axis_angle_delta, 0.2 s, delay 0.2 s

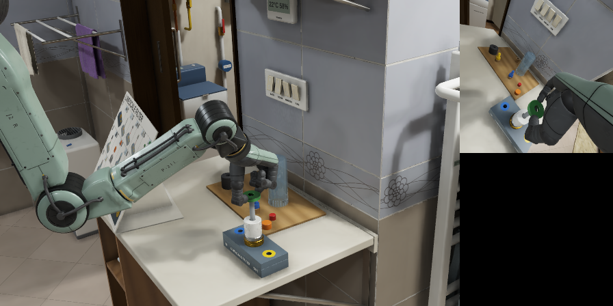R 565 -94 159, 0 0 -100, 94 34 0, 20, tips 22 28 129, 23 82 130, 8 54 76, -14 52 67. Base. Camera 6 -1056 753, 43 81 -39, 87 -49 -7

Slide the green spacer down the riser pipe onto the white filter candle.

position: 0.0 0.0 -0.5; rotation: -0.69 -0.70 0.18 0.1; gripper: 0.6; thumb: 0.0 0.6 -0.2; index: 0.1 -0.6 -0.2; middle: 0.0 0.0 0.0; ring: 0.0 0.0 0.0
base: 0.0 0.0 0.0
